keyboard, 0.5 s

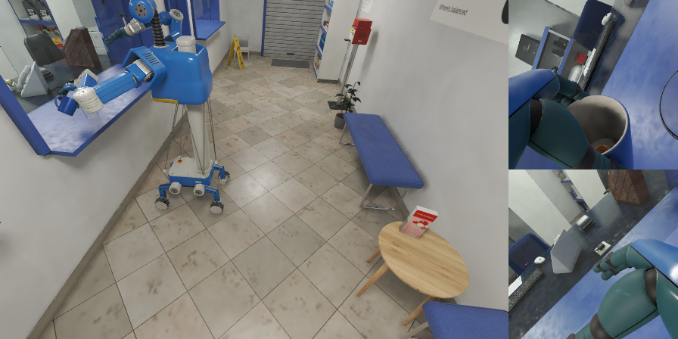R -957 392 1723, -67 35 -65, -59 28 76, 96, tips 15 -12 123, 21 106 124, 4 106 125. L -1087 652 1307, -34 89 -32, 94 28 -21, 71, tips 16 -1 126, 21 -87 125, 4 -88 126. Base. Camera 1665, 3 66 75, 100 -4 0

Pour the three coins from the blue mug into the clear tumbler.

L> d7 r2 w25 k17 e7 j9 x15
